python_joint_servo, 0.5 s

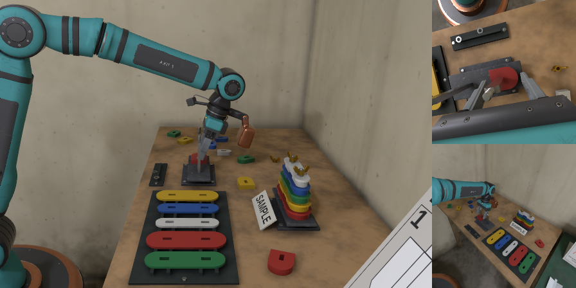R joints -26 12 98 5 90 13, 617 288 61, -33 -7 -94, -21 98 0, 70. Camera 830 -779 465, -15 93 -33, 99 17 3
arm.servo_j([-0.450, 0.202, 1.705, 0.079, 1.565, 0.223])
arm.gripper.move(0.070)

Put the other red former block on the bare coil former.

arm.servo_j([-0.404, 0.179, 1.537, 0.071, 1.756, 0.210])
